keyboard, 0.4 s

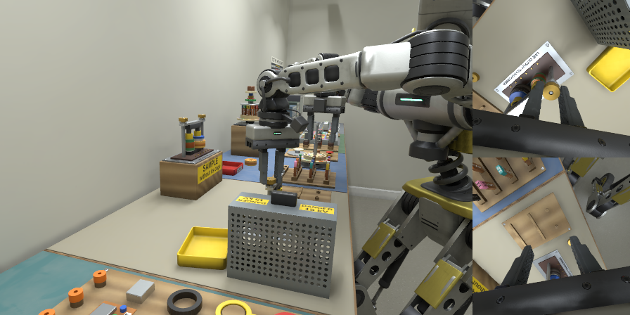R 258 140 922, 0 100 0, 83 0 -56, 58. L 83 201 682, 0 100 0, -95 0 -31, 24. Base. Camera 335, 0 22 98, 100 -2 0

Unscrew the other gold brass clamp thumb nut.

L> q51 x10
